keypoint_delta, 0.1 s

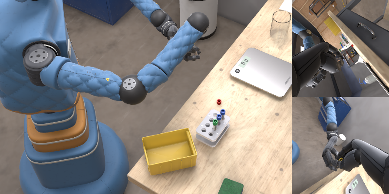R 71 1267 1245, 1 100 0, -2 0 100, 5, tips 18 37 123, 24 55 124, 6 61 123, -14 43 56. L 99 1328 1261, 93 -1 -38, 38 0 93, 0, tips 21 -49 118, 25 -68 124, 6 -34 90, -14 -66 121. Camera 1409, -6 78 62, 100 7 0

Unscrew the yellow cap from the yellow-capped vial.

R504499499500501506499501496t500525489i500490496m500480489r500500500 L500500502501504506498503497t504482489i499519493m500493509r501514495
